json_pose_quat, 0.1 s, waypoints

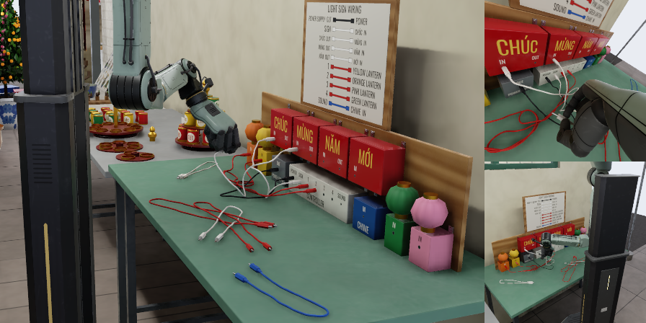R 287 298 114, 8 24 -97, 76 -65 -10, 0, tips 22 44 128, 25 66 131, 8 54 76, -14 52 67. Base. Camera 313 -1598 546, 1 97 -23, 100 -1 2
{"arm": {"position": [0.287, 0.298, 0.114], "rotation": [0.095, -0.903, -0.410, -0.087], "gripper": 0.000, "thumb": [0.022, 0.044, 0.128], "index": [0.025, 0.066, 0.131], "middle": [0.008, 0.054, 0.076], "ring": [-0.014, 0.052, 0.067]}, "base": [0.000, 0.000, 0.000]}

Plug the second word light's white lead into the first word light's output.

{"arm": {"position": [0.327, 0.299, 0.135], "rotation": [0.099, -0.945, -0.298, -0.090], "thumb": [0.025, 0.063, 0.116], "index": [0.029, 0.046, 0.118], "middle": [0.008, 0.053, 0.077], "ring": [-0.014, 0.052, 0.068]}}
